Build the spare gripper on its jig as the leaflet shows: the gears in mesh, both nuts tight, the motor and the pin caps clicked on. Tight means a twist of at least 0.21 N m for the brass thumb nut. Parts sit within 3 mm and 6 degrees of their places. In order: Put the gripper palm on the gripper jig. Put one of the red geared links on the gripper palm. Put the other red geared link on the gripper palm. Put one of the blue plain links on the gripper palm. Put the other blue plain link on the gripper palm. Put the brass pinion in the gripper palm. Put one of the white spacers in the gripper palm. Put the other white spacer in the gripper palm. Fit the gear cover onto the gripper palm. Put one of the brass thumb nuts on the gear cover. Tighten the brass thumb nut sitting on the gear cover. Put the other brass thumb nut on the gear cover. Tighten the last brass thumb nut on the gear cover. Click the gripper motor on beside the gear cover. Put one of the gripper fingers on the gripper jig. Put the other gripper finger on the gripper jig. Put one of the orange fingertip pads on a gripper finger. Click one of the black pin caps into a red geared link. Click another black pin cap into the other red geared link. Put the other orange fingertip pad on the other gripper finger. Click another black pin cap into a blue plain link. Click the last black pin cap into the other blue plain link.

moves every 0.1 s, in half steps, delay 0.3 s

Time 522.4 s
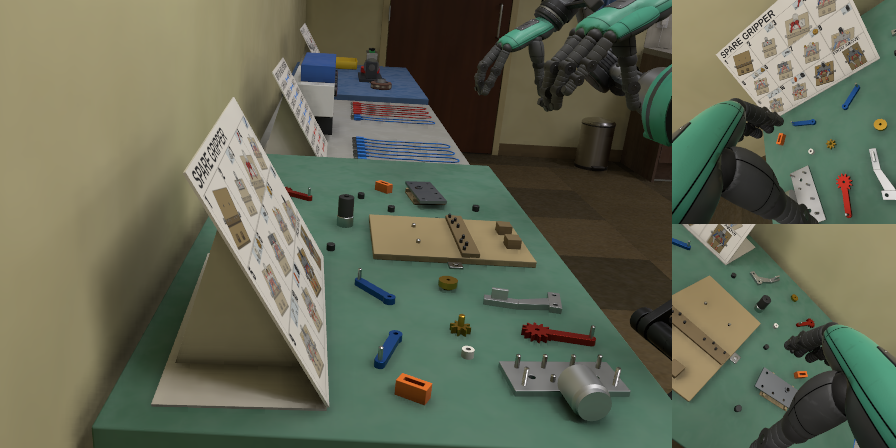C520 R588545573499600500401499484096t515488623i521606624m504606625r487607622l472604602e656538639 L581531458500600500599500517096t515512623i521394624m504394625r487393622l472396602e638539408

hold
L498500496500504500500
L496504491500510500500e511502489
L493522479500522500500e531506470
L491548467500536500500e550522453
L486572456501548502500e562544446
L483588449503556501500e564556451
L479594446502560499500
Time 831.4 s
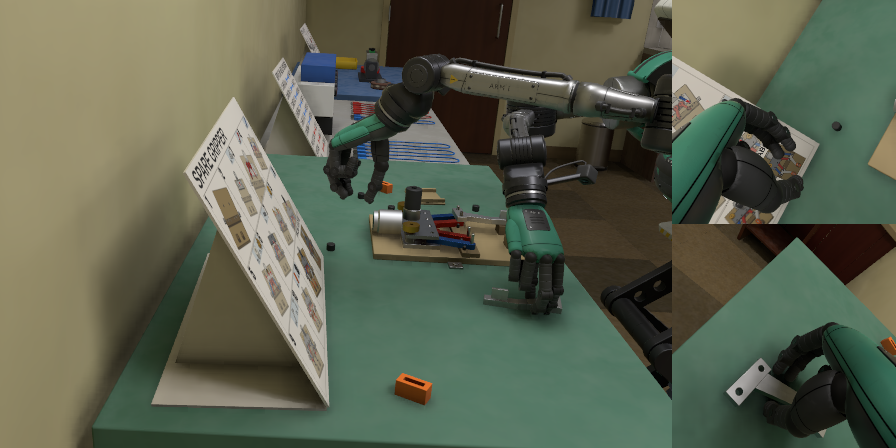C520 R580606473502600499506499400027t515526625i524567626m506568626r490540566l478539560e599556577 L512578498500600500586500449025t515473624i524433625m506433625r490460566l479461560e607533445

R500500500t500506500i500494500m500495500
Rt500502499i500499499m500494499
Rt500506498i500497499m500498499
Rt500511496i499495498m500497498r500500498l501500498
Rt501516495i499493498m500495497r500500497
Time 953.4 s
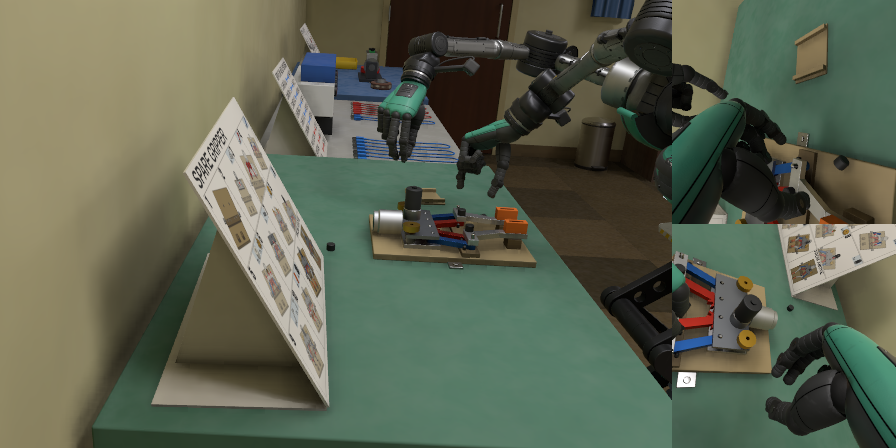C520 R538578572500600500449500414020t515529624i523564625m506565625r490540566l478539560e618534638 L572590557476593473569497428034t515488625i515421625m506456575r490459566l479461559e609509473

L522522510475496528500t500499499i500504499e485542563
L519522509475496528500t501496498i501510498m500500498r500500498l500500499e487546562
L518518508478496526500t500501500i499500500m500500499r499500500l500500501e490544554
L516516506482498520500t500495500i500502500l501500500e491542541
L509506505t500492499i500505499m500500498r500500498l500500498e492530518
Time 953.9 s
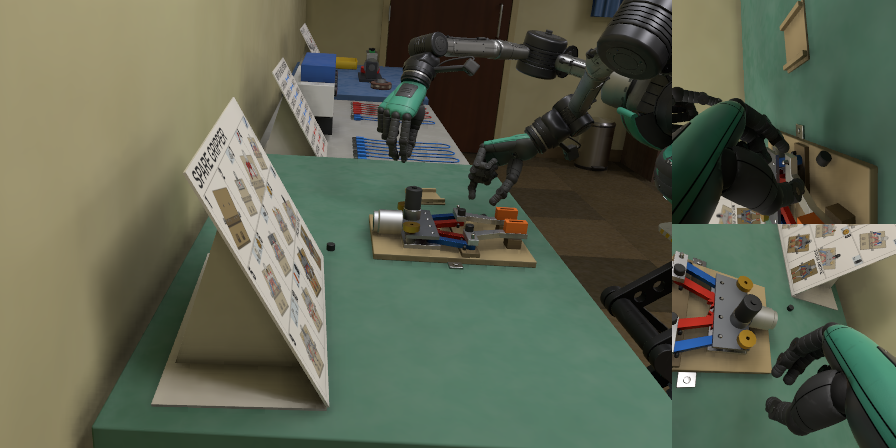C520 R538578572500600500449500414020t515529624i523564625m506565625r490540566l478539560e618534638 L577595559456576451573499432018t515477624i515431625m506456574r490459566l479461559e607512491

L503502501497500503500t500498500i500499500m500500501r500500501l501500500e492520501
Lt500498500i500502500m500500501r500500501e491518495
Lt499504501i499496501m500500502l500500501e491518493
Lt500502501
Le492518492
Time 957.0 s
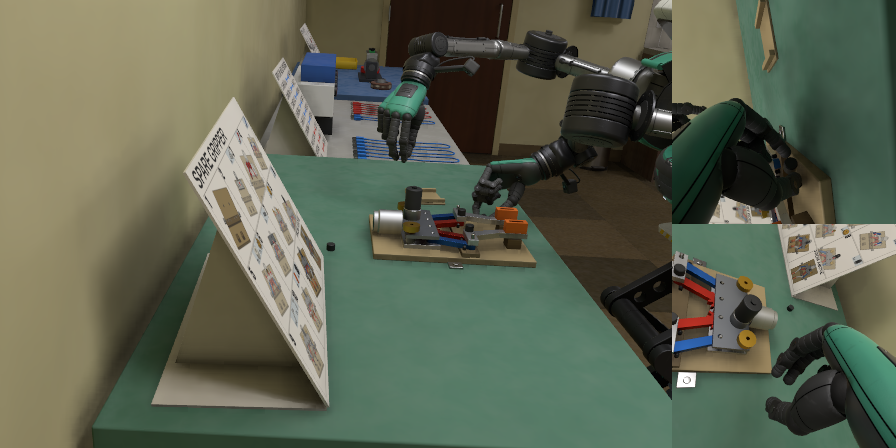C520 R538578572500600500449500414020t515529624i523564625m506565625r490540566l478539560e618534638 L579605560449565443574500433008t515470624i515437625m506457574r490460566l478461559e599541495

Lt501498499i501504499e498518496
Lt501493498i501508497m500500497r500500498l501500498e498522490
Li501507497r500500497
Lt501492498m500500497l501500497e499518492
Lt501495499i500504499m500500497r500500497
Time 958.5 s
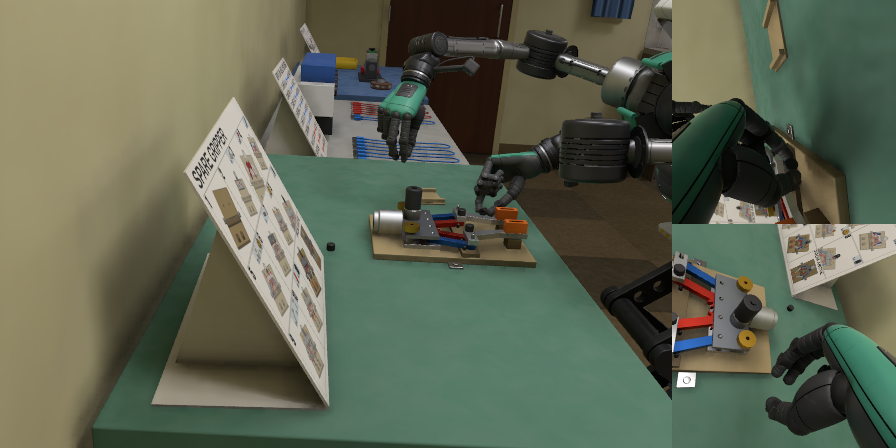C520 R538578572500600500449500414020t515529624i523564625m506565625r490540566l478539560e618534638 L578601560449565444574500433003t515467624i516442625m506456568r490459560l479460554e598554490

hold
hold
L500496504508500492500
L498494510517500484500
L495492513525500477500
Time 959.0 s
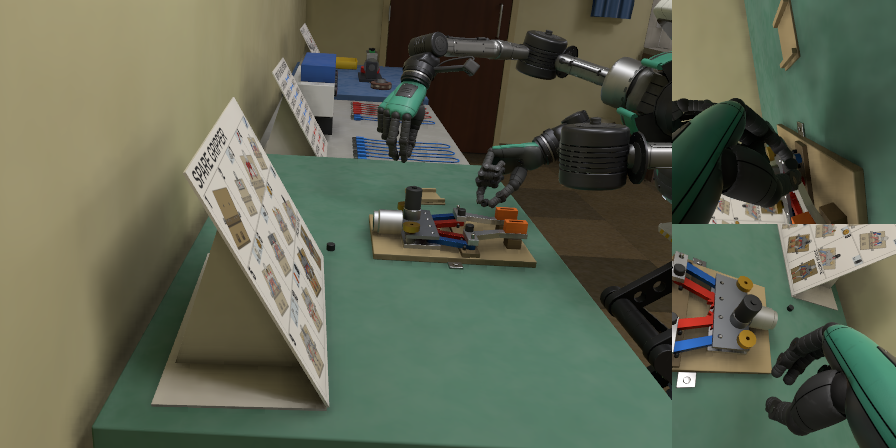C520 R538578572500600500449500414020t515529624i523564625m506565625r490540566l478539560e618534638 L579597560449565443574500433003t515467624i516442625m506456568r490459560l479460554e598556490

L495492513527500476500
L493492514528498473500
L493494514528498473500
L493494514528500473500
L493496514528500473500
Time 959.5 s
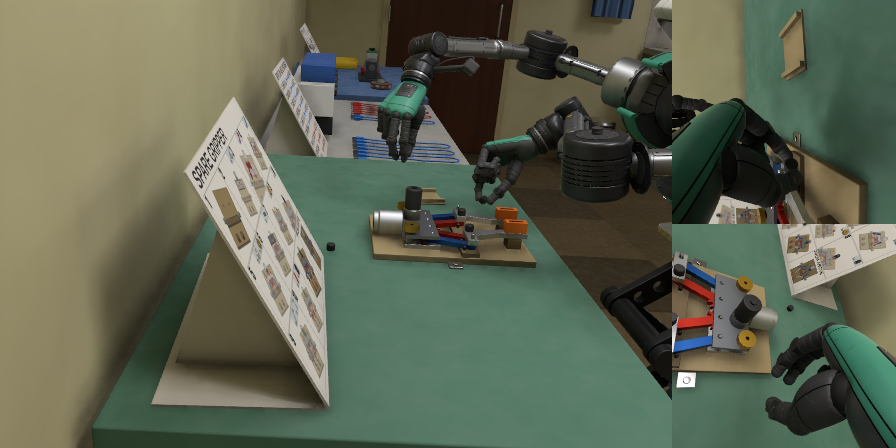C520 R538578572500600500449500414020t515529624i523564625m506565625r490540566l478539560e618534638 L578596563459579454574500433003t515467624i516442625m506456568r490459560l479460554e598559485

L495498513530498472500
L493498514528498473500e507522475
L493500514528500473500e508522477
L493502514528500473500
L495506513528498473500
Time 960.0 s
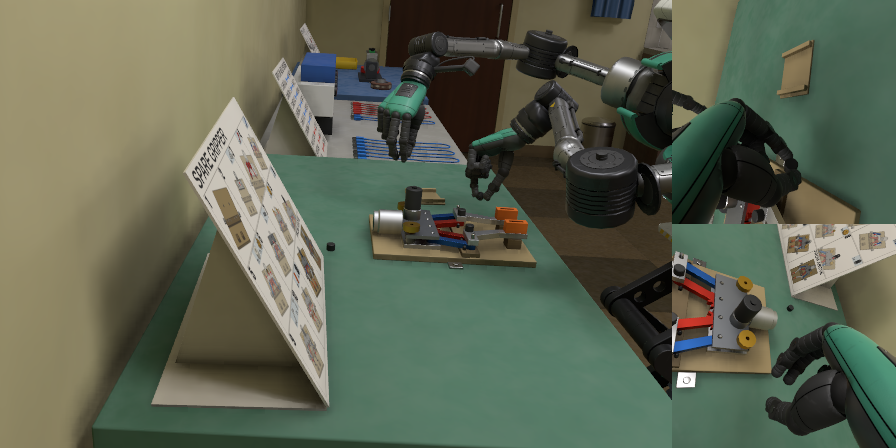C520 R538578572500600500449500414020t515529624i523564625m506565625r490540566l478539560e618534638 L577596567482595477575498434003t515467624i516442625m506456568r490459560l479460554e599566479

L493506514528498473500
L493510514530500472500
L493512514530500472500
L493514514528498473500
L493516514528498473500
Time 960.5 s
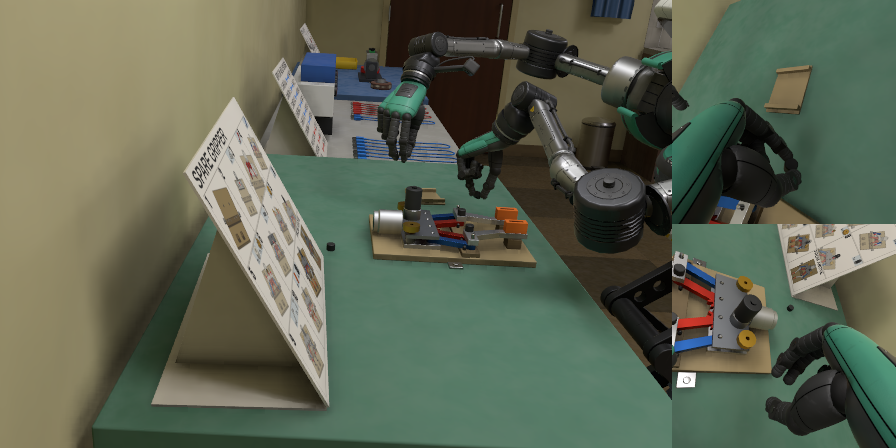C520 R538578572500600500449500414020t515529624i523564625m506565625r490540566l478539560e618534638 L576597572506600501575496434003t515467624i516442625m506456568r490459560l479460554e601573474

L493518514528498473500
L495520513526500474500
L496518510523500477500
L496514510519498483500
L498508505511498491500
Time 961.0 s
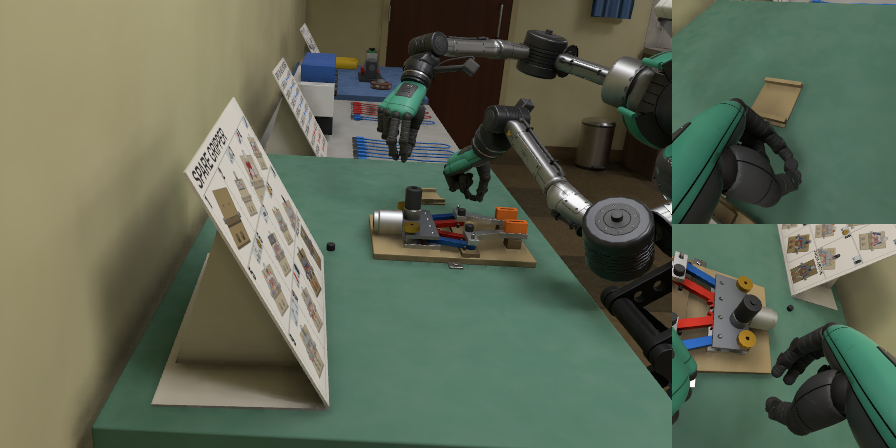C520 R538578572500600500449500414020t515529624i523564625m506565625r490540566l478539560e618534638 L575601577530592526574495433003t515467624i516442625m506456568r490459560l479460554e606582472

Lt499496499
hold
hold
L500508500
L500516500
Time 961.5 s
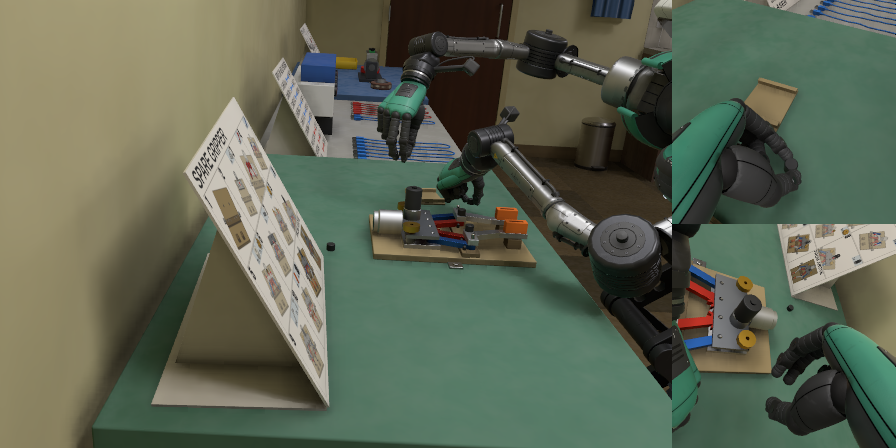C520 R538578572500600500449500414020t515529624i523564625m506565625r490540566l478539560e618534638 L575604579541583538574494433003t515467624i516442625m506456568r490459560l479460554e609588471

L500520500
L500518500
hold
hold
hold
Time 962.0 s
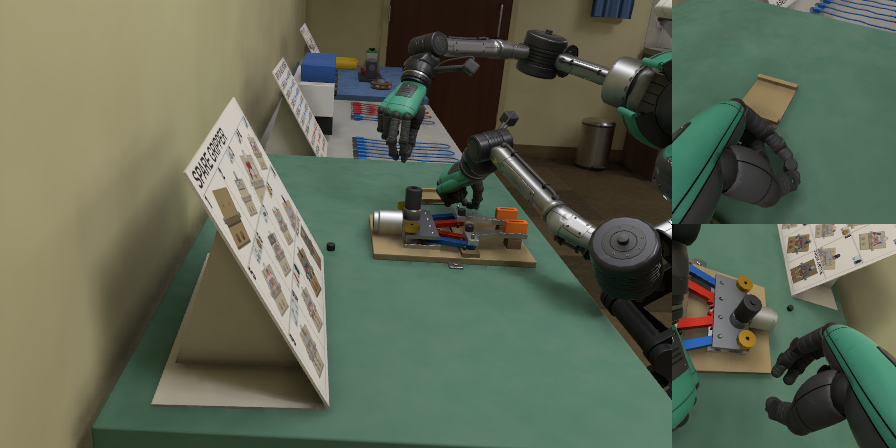C520 R538578572500600500449500414020t515529624i523564625m506565625r490540566l478539560e618534638 L575606579541583538574494433003t514467624i516442625m506456568r490459560l479460554e610589471

Rt500497500i500503500m500503500 Lt501497499i500502499
Lt500499500i500501500
R500498500 Lt500501500i500499500
Lt500502500i500499500
Lt500502500i500498500
Lt500503500i500497500
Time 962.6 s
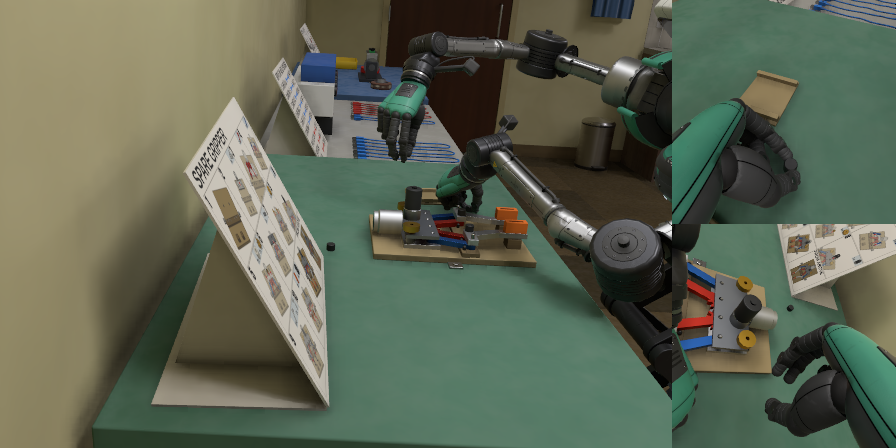C520 R538578572500600500449500414024t515527624i523566625m506567625r490540566l478539560e618534638 L575608579541583538574494433003t514467624i516441625m506456568r490459560l479460554e610589471

Lt500505500i499494500m500500501r500500501l500500501
Lt500505500i499493500m500500502r500500502l500501502
Lt501503500r500501503l500502503
Lm500500502r500501503l501501503
Li500498500m500500502r500501503
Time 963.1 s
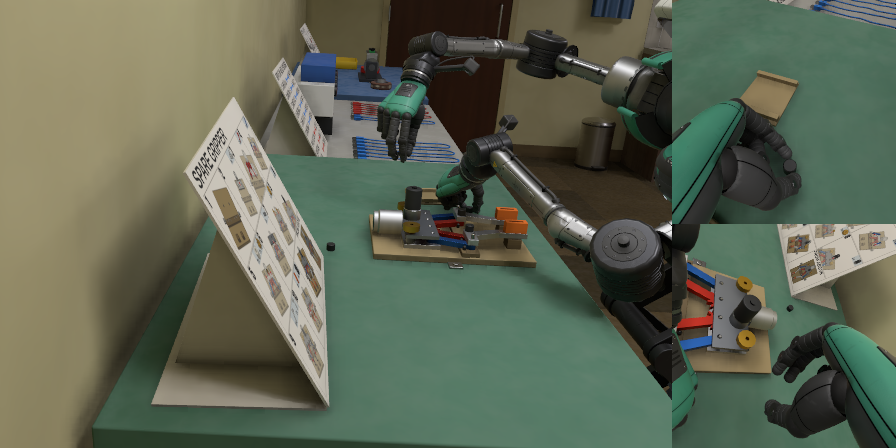C520 R538578572500600500449500414026t515526624i523567625m506567625r490540566l478539560e618534638 L575608579541583538574494433009t514471624i516438625m506456568r490459561l479460555e610589471

Lm500500502r500500502l500500502
Lm500500502
Lm500500502r500500501l500500501
Lm500500502
Lm500500502
L502498499
L502494499
L500486500
L500470500
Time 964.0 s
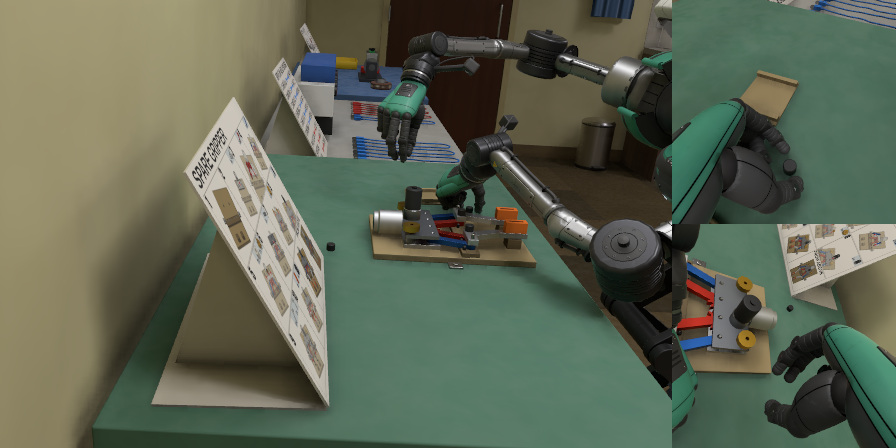C520 R538578572500600500449500414026t515526624i523567625m506567625r490540566l478539560e618534638 L575608579541583538574494433015t515474624i515432625m507457573r490460566l479461559e610589471

L498456494496500502500e484476498
L482448468490498506500e478462483
L464446439482494514500
L449446415476492521500
R502498499 L443448405472490522500
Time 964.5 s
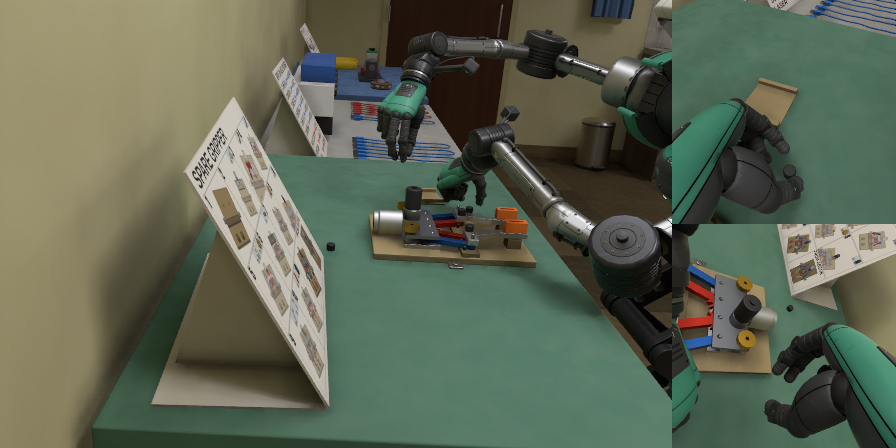C520 R538578572500600500449500414026t515526624i523567625m506567625r490540566l478539560e618534638 L574602579540583538574494433015t515474624i515431625m507457574r490460566l479461559e608587471

R512496502500492500500 L438448403472490522500
R524498505500484500500 L435448406474490522500
R546510511499468498500 L429450413475490523500
R568526517499454498500e525520529 L424452421475490523500
R585538521499442498500e531522533 L428458437478492520500
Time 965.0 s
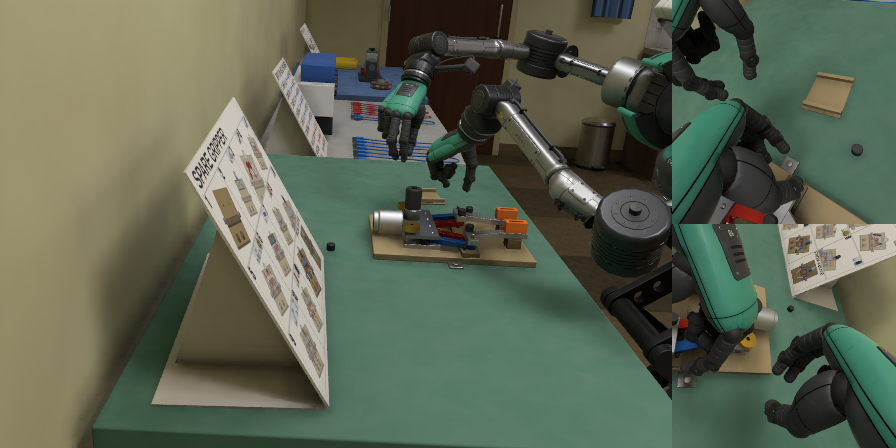C520 R539577572500600500451500413026t515526624i523567625m506567625r490540566l478539560e619534639 L561589557523595522580494440015t515474624i515431625m507457574r490460566l479461559e604574461

R592542522499436498500e527524528 L437466453482492518500
R594544522499434498500e523526523 L455486469488494514500
R589544521499436498500e521522519 L473500481492496508500
R577542518498442496500 L488506492
R563538515498452496500 L497500497499500503500
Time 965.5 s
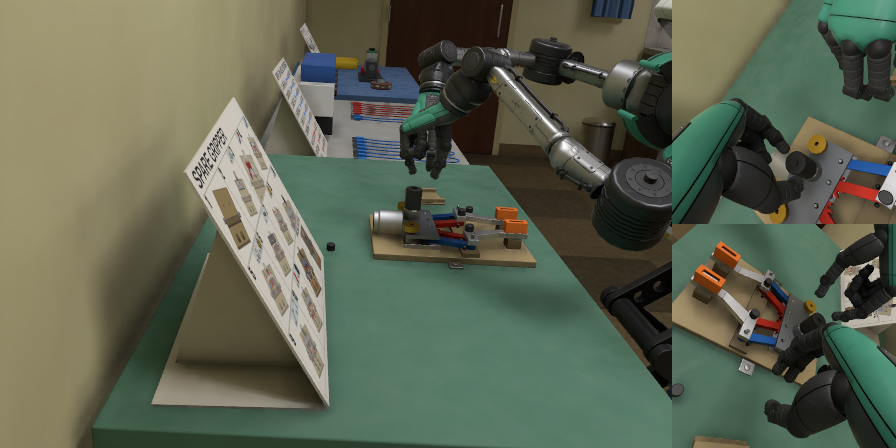C520 R556584577499600500491500400026t515526624i523567625m506567625r490540566l478539560e625539646 L542578538504600503585499448015t515474624i515431625m507457574r490460566l479461559e602563457

R541534509499468498500
R522530506502480499500
R507518501
hold
R502500499499500498500
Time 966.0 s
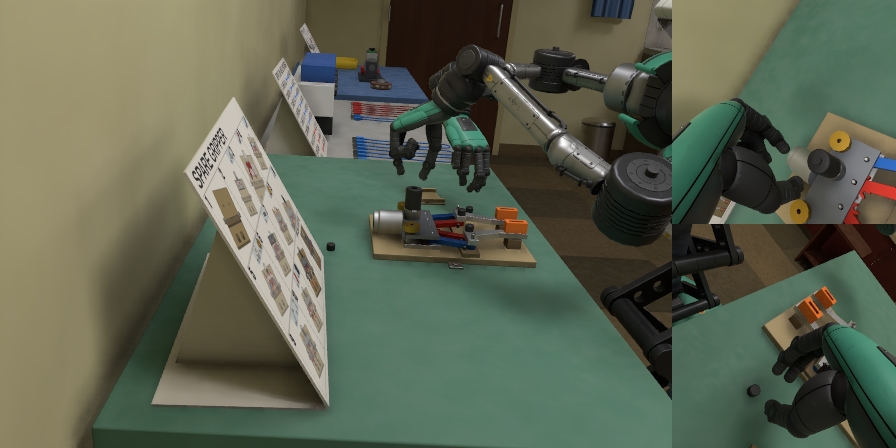C520 R574595581499600499536499407026t515526624i523567625m506567625r490540566l478539560e629544649 L538578535500600500586500449015t515474624i515431625m507457574r490460566l479461559e602562457

hold
hold
R500520500
R502540499
R504546498
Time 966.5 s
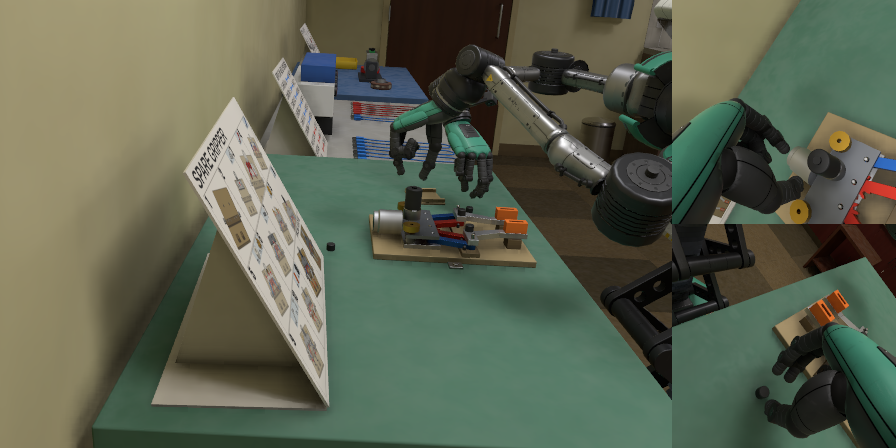C520 R575597581500600499540499408026t515526624i523567625m506567625r490540566l478539560e629545649 L538578535500600500586500449015t515474624i515431625m507457574r490460566l479461559e602562457

R502534499
R502520499
R500506500
hold
hold
